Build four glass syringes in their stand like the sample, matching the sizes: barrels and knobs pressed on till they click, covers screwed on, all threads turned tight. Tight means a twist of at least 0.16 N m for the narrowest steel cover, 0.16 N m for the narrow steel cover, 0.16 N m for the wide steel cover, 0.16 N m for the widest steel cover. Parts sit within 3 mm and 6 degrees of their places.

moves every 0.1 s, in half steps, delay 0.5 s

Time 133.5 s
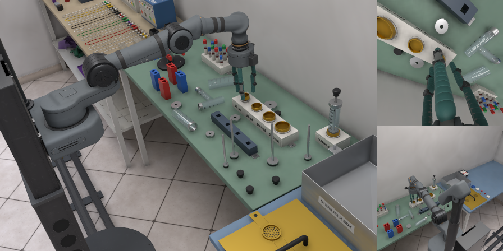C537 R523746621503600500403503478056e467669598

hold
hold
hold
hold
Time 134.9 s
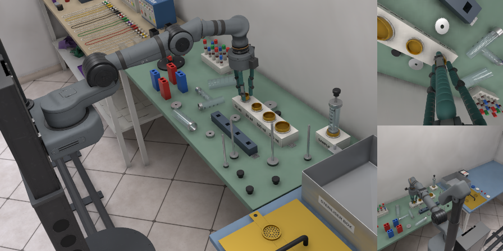C537 R523748621503600500403503478033e467669598

R499500502
R500512500500494500500
R500512500500466500500
R500508500500436500500
R500508500497422501500
R500508500497420501500
R499508502497420501500
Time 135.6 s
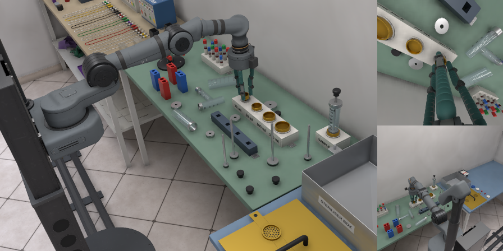C537 R523748622503600500403503477033e467669599

R497508501497418501500
R497508501497418501500
R497508501497420501500
R497508501497418501500
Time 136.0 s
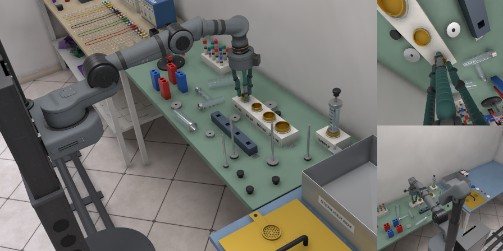C537 R524748622503600500423503436033e467668598

R497506501499418502500
R499502502499420502500
R499498502497426501500
R497502501498464499500
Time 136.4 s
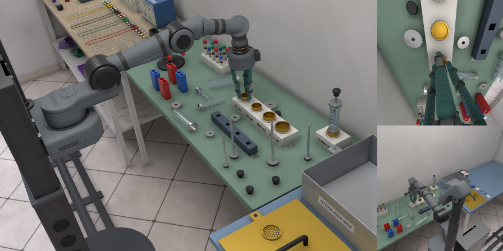C537 R524748621504600500479501402033e468666596

R497504501500504500500
R497506501502514501500
R499508502
hold
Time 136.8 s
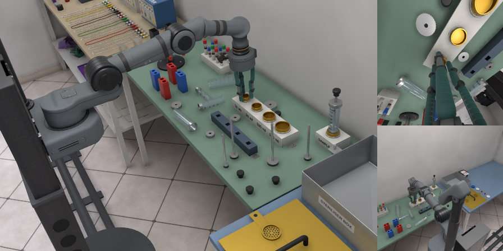C537 R524749622503600501530500405034e469667595

hold
R500504500500500500517
hold
hold
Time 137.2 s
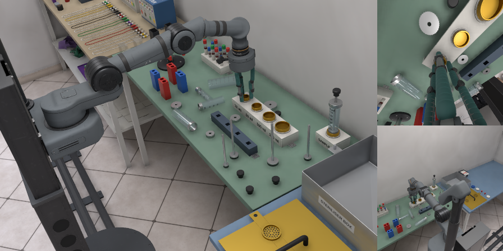C537 R523750622503600501533500406033e469667595

hold
hold
hold
R500500500
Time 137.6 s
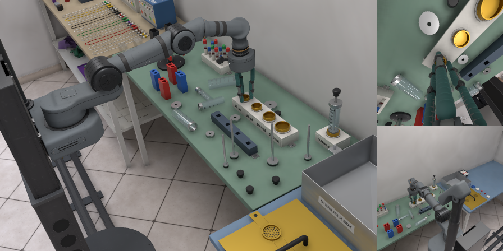C537 R523750622503600500533499406036e469667595

hold
hold
hold
R500472500501496498537
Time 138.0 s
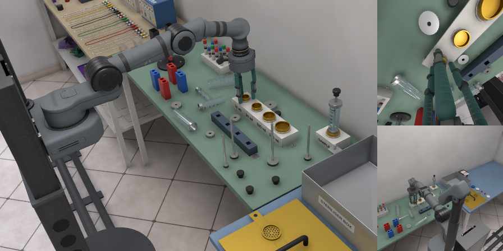C537 R523750622503600501533500406050e469667595

R503446499502488494500
R515440495506472485500
R531452493507458477500
R549472491507450471500
R560492489506446468500
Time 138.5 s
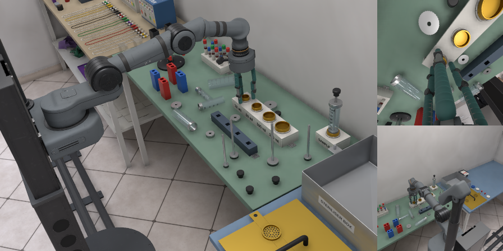C537 R523750622503600501533500406050e469667595

R563510488502448467500
R559524491500452468500
R554538493499466476500
R550550494499484487500
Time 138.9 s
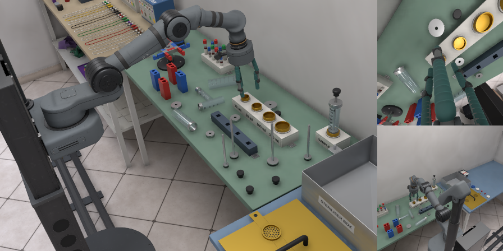C537 R527739621513599506551498414072e466651591

R539556500
R528552505501498498500
R513530505
R504510501
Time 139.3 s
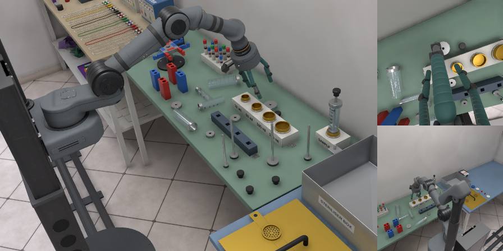C537 R540740619532593517578484439087e467647584

hold
hold
R504510501
R506520502
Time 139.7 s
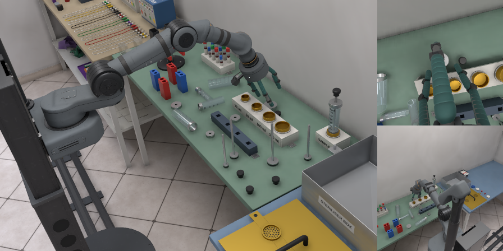C537 R548751619536591519581480445087e472660584

R509528504
R513530505
R509520504
hold
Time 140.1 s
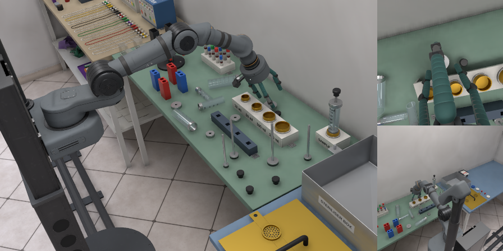C537 R548752619536591519581479445087e472661584

hold
hold
R500502500500502500466
hold
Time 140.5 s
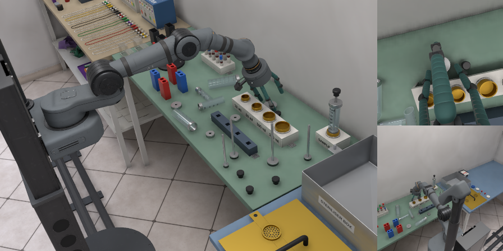C537 R550758620536591519581480445087e473669585

R500500500500500500500
hold
hold
hold
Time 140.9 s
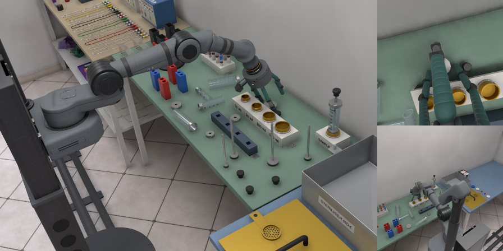C537 R551758620536591519581479445087e473670585

hold
hold
hold
hold
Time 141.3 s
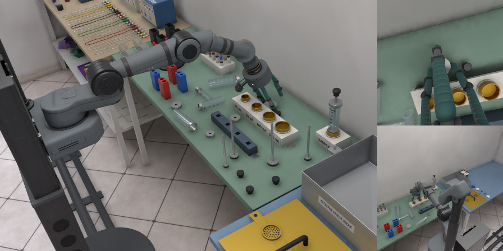C537 R551759620536591519581479445067e473670585

hold
hold
R499470513500504500500
R495442530499508502500
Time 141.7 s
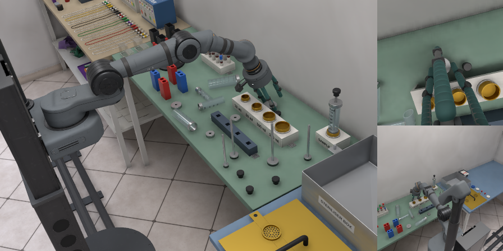C537 R551759620536591519581479445063e473670585

R478438567499514502500
R464452598499520502500
R447468613497524501500
R436476615497526501500
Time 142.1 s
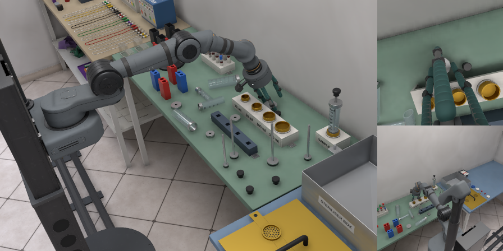C537 R551757621536591519580480444063e473668586

R427480609497526501500
R419484602500526500500
R413492595500526500500
R406496592500526500500
